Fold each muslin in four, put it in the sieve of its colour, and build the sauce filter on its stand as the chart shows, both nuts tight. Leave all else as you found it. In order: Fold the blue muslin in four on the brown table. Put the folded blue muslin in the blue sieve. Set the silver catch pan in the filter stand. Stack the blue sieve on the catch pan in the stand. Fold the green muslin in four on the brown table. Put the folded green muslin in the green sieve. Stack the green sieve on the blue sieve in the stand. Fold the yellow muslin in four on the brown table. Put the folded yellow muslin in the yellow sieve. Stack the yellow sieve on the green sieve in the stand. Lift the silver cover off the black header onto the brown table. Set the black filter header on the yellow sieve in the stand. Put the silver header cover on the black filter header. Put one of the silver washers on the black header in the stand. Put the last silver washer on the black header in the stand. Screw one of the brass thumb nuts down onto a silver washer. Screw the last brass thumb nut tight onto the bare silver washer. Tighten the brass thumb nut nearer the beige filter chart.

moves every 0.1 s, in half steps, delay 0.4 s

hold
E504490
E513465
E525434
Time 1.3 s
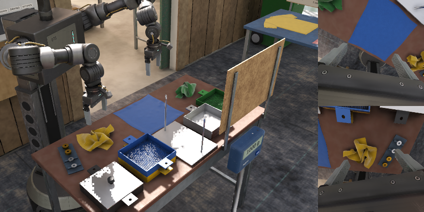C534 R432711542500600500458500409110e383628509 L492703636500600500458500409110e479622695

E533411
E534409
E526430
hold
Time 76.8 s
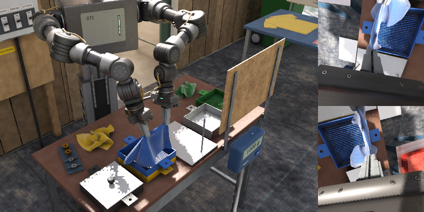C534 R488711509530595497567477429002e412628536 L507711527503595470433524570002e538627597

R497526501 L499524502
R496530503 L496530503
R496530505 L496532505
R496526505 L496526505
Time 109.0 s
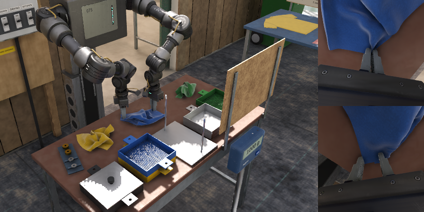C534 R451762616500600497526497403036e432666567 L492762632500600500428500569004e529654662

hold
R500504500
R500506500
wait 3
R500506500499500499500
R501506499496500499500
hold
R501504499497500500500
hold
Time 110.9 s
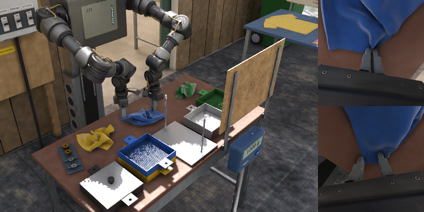C534 R451762616502600494526494404032e433666568 L492762632500600500428500569004e529654662

hold
hold
hold
hold
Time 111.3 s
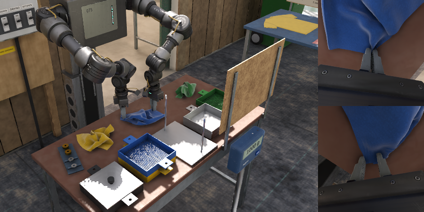C534 R451762616502600494526494404029e433666568 L492762632500600500428500569004e529654662

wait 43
R500506500500500500495
hold
hold
hold
R501506499500500500496
hold
hold
hold
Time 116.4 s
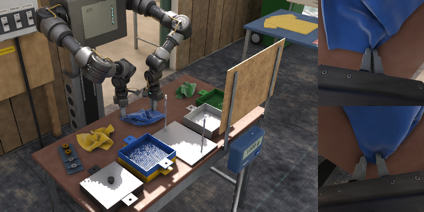C534 R451762616502600494526494404024e433666568 L492762632500600500428500569004e529654662

R500504500500500500496
R500506500
R500506500500500500497
hold
R500506500500500500497
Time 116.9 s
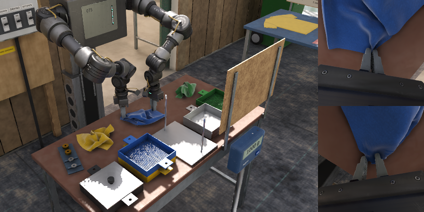C534 R451762615502600494526494404017e433666568 L492762632500600500428500569004e529654662

hold
hold
hold
R500506500501500501497
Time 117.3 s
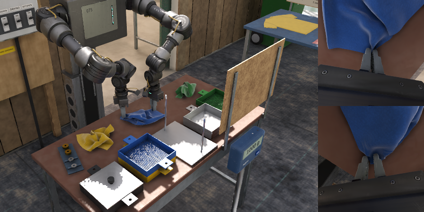C534 R451762615502600494526493404012e433666568 L492762632500600500428500569004e529654662

hold
hold
hold
R500506500500500500495
R500504500500500500495
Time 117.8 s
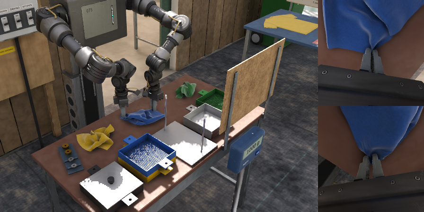C534 R451762615502600494526493404009e433666568 L492762632500600500428500569004e529654662

hold
hold
hold
R499508501501500501490
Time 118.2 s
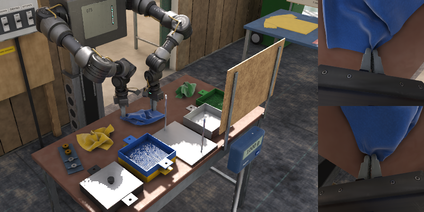C534 R452762615502600493526493404004e433666568 L492762632500600500428500569004e529654662

hold
hold
hold
hold
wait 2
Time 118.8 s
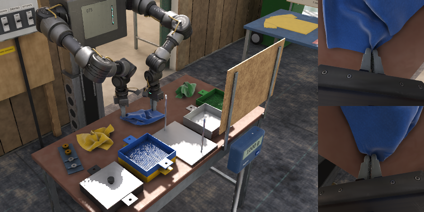C534 R452762615501600493526493404003e433666568 L492762632500600500428500569004e529654662

R500504500 L500504500
R500494500e494492497 L500492500e500490500
R500476500e494474497 L500474500e500472500
R500458500e496456499 L500454500e501454501
R499444501e500446497 L499442501e501444501
R499442501e501446499 L499442501e503444500
R499450501e501452499 L500452500e501452501
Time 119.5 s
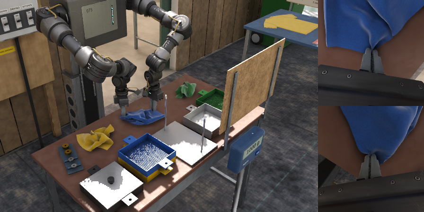C534 R451761615501600494526494404002e433665568 L492762632500600501428500569004e529654662

R500456500e500456500 L500458500e501456501
R500456500e500456500 L500458500e501456501
R500456500e500456500 L500456500e500456500
R500458500e500458500 L499456501e500456500
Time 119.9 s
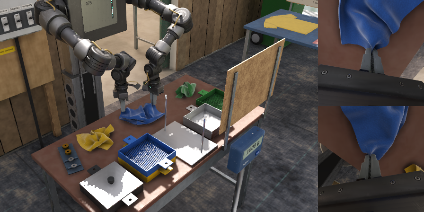C534 R451751615501600494526494404002e433656568 L492751632500600500428500569004e529644662

R500466500e499462501 L500464500e499462501
R500480500e497476503 L500480500e497476500
R500494500e499490501 Le497490500
hold
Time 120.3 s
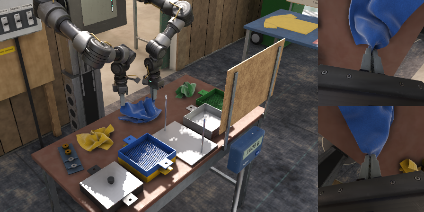C534 R451743615501600494526494404002e433647568 L492743632500600501428500569004e529635662

hold
hold
hold
R500498500 L499498501
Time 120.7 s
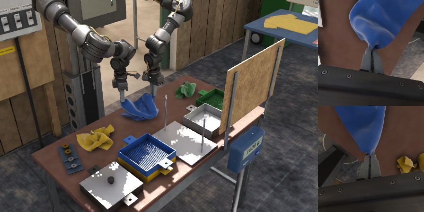C534 R452738615501600494526494404002e433642568 L492738632500600501428500569004e529630662

R501492496500496500500 L501494507
R503484492501490499500 L503486514
R506474489503484500500 L504474524
R506468486501478501500 L504466533
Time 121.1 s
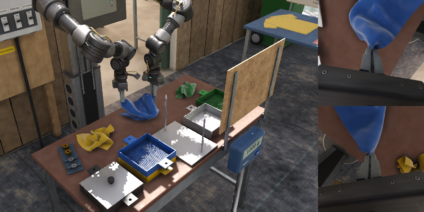C534 R452738615501600494526494404002e433642568 L492738632500600501428500569004e529630662

R506462486501476501500 L505462537
R506462486501476501500 L505460537
R504460487504476501500 L504460533
R502460487504476501500 L504460530500502503500
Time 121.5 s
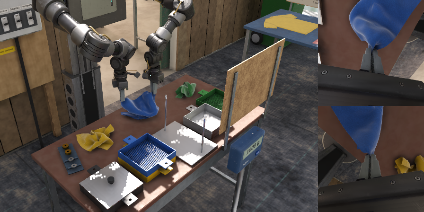C534 R452735614502600495532495405002e432639566 L492736635500600501428500569004e531628664

R500460489503476503500 L502460528e518462519
R502458490501474501500 L501458527e514460514
R500458494501474501500 L500458525
R497456494503476500500 L500458523
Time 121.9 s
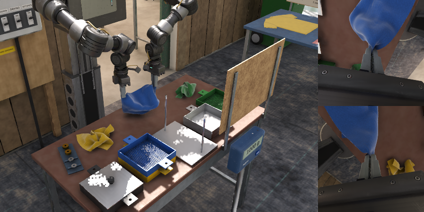C534 R453728611501600497547496412002e432633563 L493728642500600500428500569004e535622668

R497458494503478503500e499456490 L497458520
R497456494501480501500e504446496 L496456515
R496456496501488501500e507434499 L494454514
R493454498e503440497 L497454514e500476503
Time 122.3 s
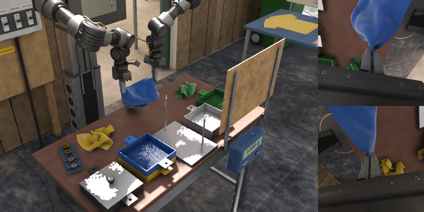C534 R453719609501600499561498421002e431625560 L494720647499600500429499570004e538615672

R490452501 L496454513e500458503
R490452504 L496454513500500500500e499458504
R490452504 L496452510e500450506
R487454504 L494452511
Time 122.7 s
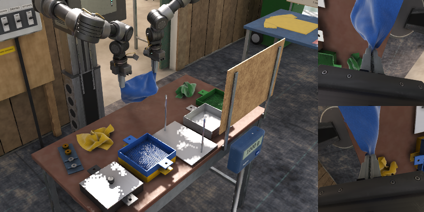C534 R453711608500600500571500430002e431615559 L493711651499600500429499570004e539608673

R489448506 L496448510
R486454508 L496452510
R487460510 L496460507
R490470507 L497470506
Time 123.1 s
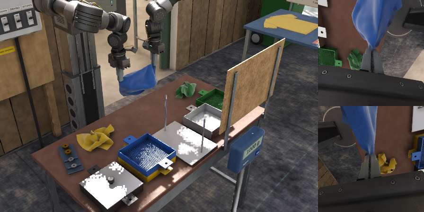C534 R451702609500600500571500430002e430606558 L492702653499600500428500570004e540600675

R494484503 L499484504
hold
hold
hold
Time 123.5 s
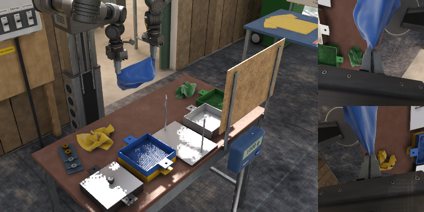C534 R449692610500600500571500430002e430598558 L491692654499600500428500570004e539592676

R499500499
hold
hold
hold
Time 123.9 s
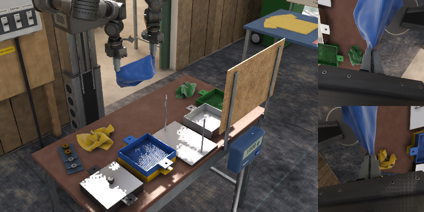C534 R448690611500600500571500430002e430596558 L491690655499600500428499570004e539590677

hold
hold
hold
hold
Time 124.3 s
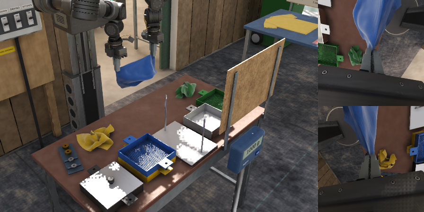C534 R448690611500600500571500430002e429596558 L491690655499600500429499570004e539590677

hold
hold
hold
hold
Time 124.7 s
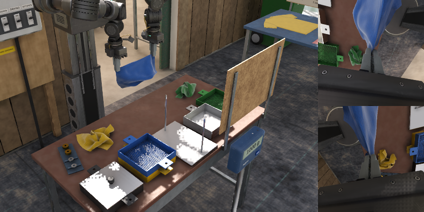C534 R448690611500600500571500430002e429596558 L491690655499600500428499570004e539590677

hold
hold
hold
hold
